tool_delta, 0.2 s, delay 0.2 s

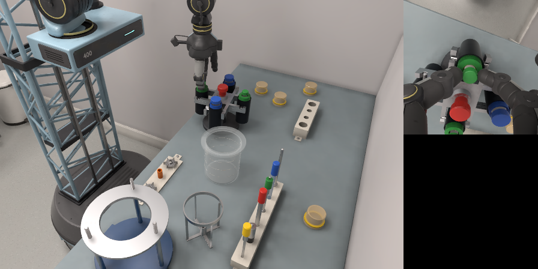R 1 571 963, 0 100 1, 19 -1 98, 20, tips 0 -23 176, 30 94 176, 0 19 178, -30 100 175. Base. Camera 746, 0 65 76, 100 0 0

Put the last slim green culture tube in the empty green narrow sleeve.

R466538467500500499507t500494500i500506497m500505500r500506496 B500500500
